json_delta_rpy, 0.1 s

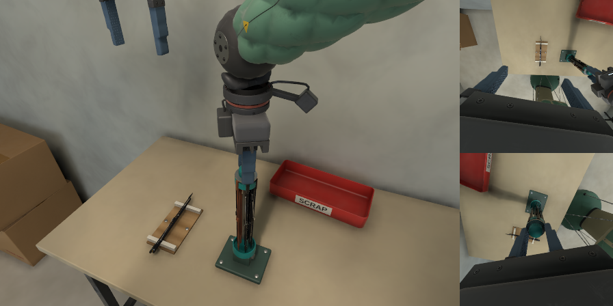R 599 60 1023, 0 0 -100, -77 -64 0, 34. L 617 304 1196, 0 0 -100, 0 -100 0, 110. Camera 295 -122 1322, 65 46 -60, 57 -82 -2

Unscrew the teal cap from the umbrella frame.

{"right": {"position": {"x": 0.3, "y": 0.0, "z": -0.2}, "grip": 0.00}}
